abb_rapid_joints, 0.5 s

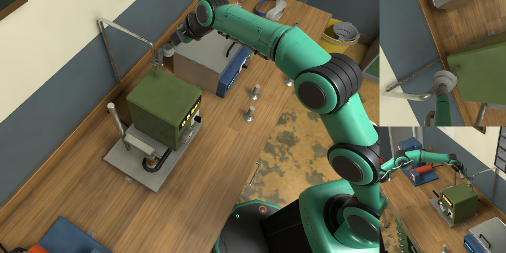R joints 65 47 -2 59 13 43 -100, 402 -629 395, 38 -42 -83, -37 75 -55, 40. Torso joints 928. Camera 502 6 1059, -14 -45 -88, -97 24 4
MoveAbsJ [64.6,47.0,-1.7,58.8,13.2,43.3,-100.5], vmax, fine, tool0;
g_MoveTo 40.0;
Set_torso [928.3];

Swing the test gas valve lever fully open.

MoveAbsJ [68.6,48.6,-2.1,56.3,17.5,45.1,-106.3], vmax, fine, tool0;
